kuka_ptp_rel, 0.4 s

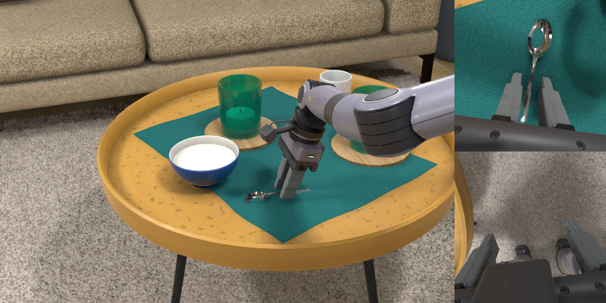R joints 95 5 -102 78 -83 80 -108, 454 7 570, 0 0 -100, 0 -100 0, 94. L joints 22 74 -38 84 58 -73 -79, 390 588 437, 6 28 -96, 100 1 7, 24. Torso joints 24. Camera -607 935 1135, 84 -19 -50, -25 -97 -4

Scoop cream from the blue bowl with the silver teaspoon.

L: PTP_REL {A1 1.21, A2 -1.27, A3 -3.32, A4 2.81, A5 -15.98, A6 -4.45, A7 7.87}
